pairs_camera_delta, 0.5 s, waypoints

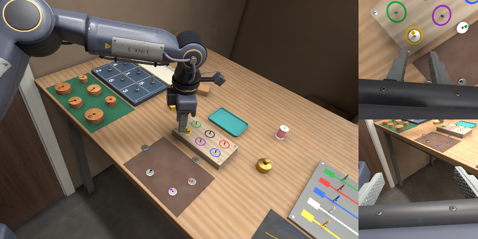R -63 332 208, -13 -49 86, 99 0 14, 110. L 6 10 672, -8 73 68, 11 68 -72, 33. Camera 536, 12 -72 -69

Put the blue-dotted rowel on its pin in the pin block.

R: position x=+0 y=+0 z=+0 rotation rx=+0.0 ry=+0.1 rz=+0.0 | L: position x=-89 y=+36 z=-23 rotation rx=-4.6 ry=+23.2 rz=+16.2
